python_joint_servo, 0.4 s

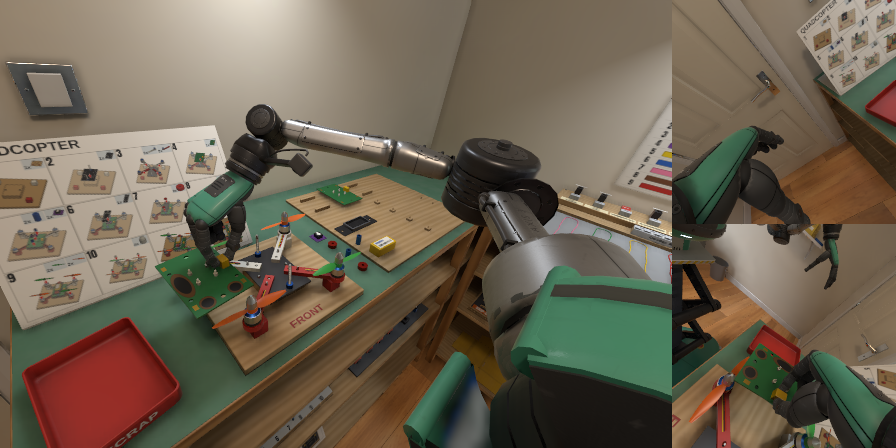R joints 110 61 -99 92 131 -74 -66, 492 -211 1000, -2 4 -100, -3 100 4, 1, tips 15 36 124, 16 58 126, 6 44 64, -10 42 56, -22 41 51. L joints 52 76 -14 130 74 -94 42, 432 286 1086, 1 0 -100, -100 1 -1, 96, tips 15 12 123, 21 -106 124, 4 -106 125, -13 -107 122, -28 -104 102. Torso joints 230. Base. Head -46 26. Camera 128 -66 1304, 56 -64 -52, -71 -70 10
right.servo_j([1.924, 1.061, -1.725, 1.597, 2.294, -1.300, -1.147])
right.gripper.move(0.001)
right.move_thumb(0.015, 0.036, 0.124)
right.move_index(0.016, 0.058, 0.126)
right.move_middle(0.006, 0.044, 0.064)
right.move_ring(-0.010, 0.042, 0.056)
right.move_little(-0.022, 0.041, 0.051)
left.servo_j([0.914, 1.318, -0.251, 2.276, 1.297, -1.635, 0.735])
left.gripper.move(0.096)
left.move_thumb(0.015, 0.012, 0.123)
left.move_index(0.021, -0.106, 0.124)
left.move_middle(0.004, -0.106, 0.125)
left.move_ring(-0.013, -0.107, 0.122)
left.move_little(-0.028, -0.104, 0.102)
torso.move(0.230)
base.move(0.000, 0.000, 0.000)
head.move(-0.798, 0.455)

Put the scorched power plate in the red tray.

right.servo_j([1.878, 0.916, -1.724, 1.676, 2.266, -1.130, -1.030])
right.gripper.move(0.000)
right.move_thumb(0.016, 0.049, 0.119)
right.move_index(0.018, 0.044, 0.121)
right.move_middle(0.006, 0.044, 0.063)
right.move_ring(-0.011, 0.042, 0.056)
right.move_little(-0.021, 0.041, 0.051)
left.servo_j([0.918, 1.317, -0.251, 2.276, 1.298, -1.638, 0.735])
head.move(-0.796, 0.455)
